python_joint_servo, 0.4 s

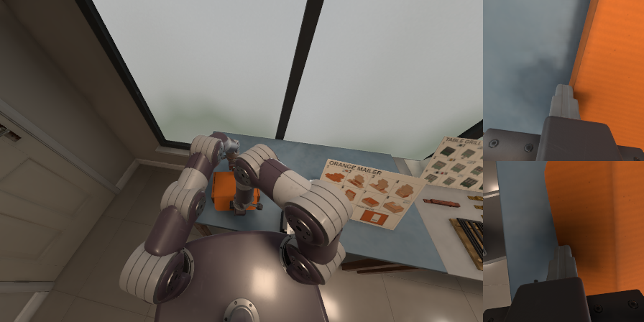R joints -34 22 66 90 0 -12 -53, 325 -13 64, 19 13 -97, 98 -6 19, 0. L joints -23 77 -10 73 0 35 -69, 555 -16 87, 8 -3 -100, -100 4 -8, 0. Torso joints 789. Base. Camera 18 -7 877, 60 -6 -80, -9 -100 0
right.servo_j([-0.590, 0.380, 1.151, 1.572, -0.006, -0.202, -0.930])
right.gripper.move(0.000)
left.servo_j([-0.395, 1.350, -0.178, 1.273, -0.006, 0.611, -1.212])
left.gripper.move(0.000)
torso.move(0.789)
base.move(0.000, 0.000, 0.000)

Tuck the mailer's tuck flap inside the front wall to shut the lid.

right.servo_j([-0.589, 0.466, 1.162, 1.504, -0.012, -0.228, -0.925])
left.servo_j([-0.394, 1.341, -0.170, 1.294, 0.007, 0.586, -1.224])
